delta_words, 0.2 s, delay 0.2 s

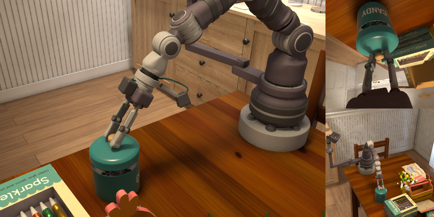R -86 350 493, -50 82 -27, 48 0 -88, 19. Camera 481, 1 51 86, 100 -1 0

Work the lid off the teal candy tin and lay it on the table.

R right 5 up 6 away 3 tipaway 0 close 19
